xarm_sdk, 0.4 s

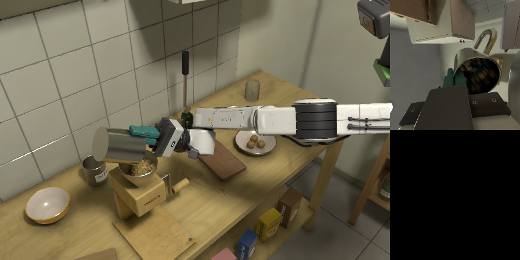R 275 791 407, -51 69 51, -30 41 -86, 8. Camera -333 543 938, 76 12 -63, 14 -99 -1
arm.set_servo_cartesian([274.7, 790.9, 407.4, -59.3, -0.2, 36.5])
arm.set_gripper_position(70)

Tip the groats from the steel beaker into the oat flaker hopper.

arm.set_servo_cartesian([272.5, 793.7, 407.3, -61.1, -0.3, 36.5])
arm.set_gripper_position(0)
